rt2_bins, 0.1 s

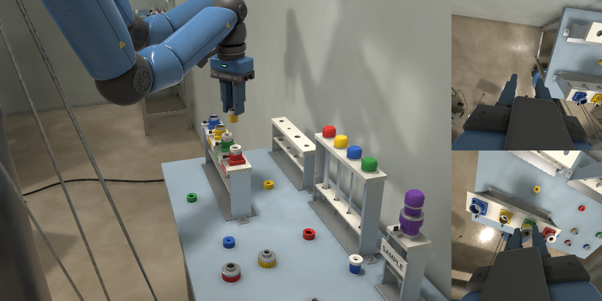R 435 69 229, 1 0 -100, 56 -83 1, 24. L 506 411 225, 0 0 -100, -7 -100 0, 40. Base. Camera 192 -887 584, 20 88 -43, 97 -24 -4

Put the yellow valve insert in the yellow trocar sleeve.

0 124 140 131 128 128 136 254 128 128 128 128 128 128 146 128 128 128
